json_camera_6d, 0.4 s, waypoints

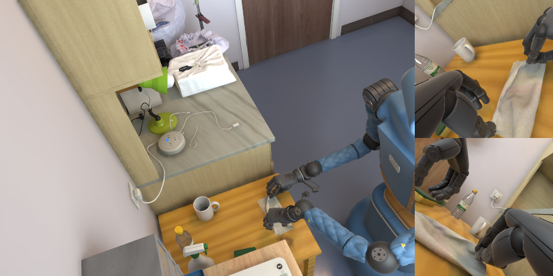R 296 263 1556, -53 69 49, -80 -22 -56, 0, tips 16 40 124, 24 48 124, 6 50 126, -13 48 121. L 299 360 1431, 18 65 74, 93 13 -34, 32, tips 17 -22 123, 26 -71 125, 6 -71 125, -15 -71 121. Camera 1914, -19 -65 -74
{"right": {"position": [0.296, 0.263, 1.556], "rotation": [0.273, 0.690, -0.670, -0.801, -0.223, -0.556], "gripper": 0.000, "thumb": [0.016, 0.040, 0.124], "index": [0.024, 0.048, 0.124], "middle": [0.006, 0.050, 0.126], "ring": [-0.013, 0.048, 0.121]}, "left": {"position": [0.299, 0.360, 1.431], "rotation": [0.315, -0.753, 0.577, 0.931, 0.127, -0.342], "gripper": 0.032, "thumb": [0.017, -0.022, 0.123], "index": [0.026, -0.071, 0.125], "middle": [0.006, -0.071, 0.125], "ring": [-0.015, -0.071, 0.121]}}

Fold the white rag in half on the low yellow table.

{"right": {"position": [0.272, 0.258, 1.540], "rotation": [0.273, 0.690, -0.670, -0.801, -0.223, -0.556], "gripper": 0.000, "thumb": [0.019, 0.064, 0.114], "index": [0.023, 0.036, 0.118], "middle": [0.006, 0.041, 0.121], "ring": [-0.013, 0.048, 0.121]}, "left": {"position": [0.299, 0.360, 1.431], "rotation": [0.315, -0.753, 0.577, 0.931, 0.127, -0.343], "gripper": 0.032, "thumb": [0.017, -0.023, 0.123], "index": [0.026, -0.070, 0.125], "middle": [0.006, -0.071, 0.124], "ring": [-0.015, -0.070, 0.121]}}
